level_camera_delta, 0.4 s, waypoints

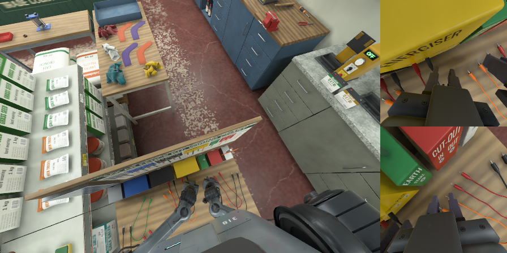R 141 974 -24, 10 93 35, 97 0 -25, 26. L 13 974 -41, 9 93 34, 97 0 -26, 26. Base. Camera 1060, 0 93 36, 100 0 0

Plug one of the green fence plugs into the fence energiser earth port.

R498500499500500500500 L498500499500500500500 B500558500
